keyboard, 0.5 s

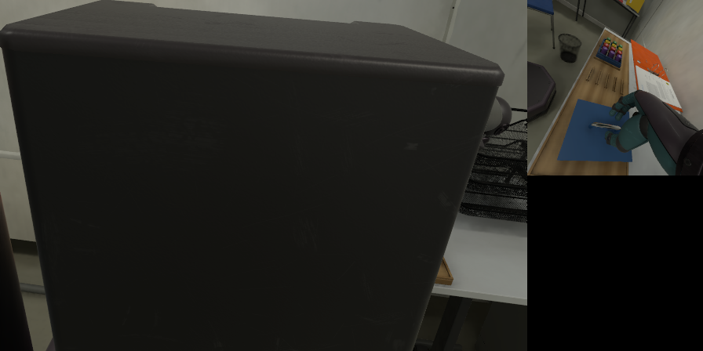R 333 430 788, -2 99 -11, -94 2 33, 29, tips 15 25 124, 24 69 126, 6 69 126, -10 40 66, -22 39 60. Base. Camera 538, 4 44 90, 100 -8 0

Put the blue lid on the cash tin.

> f23 w1
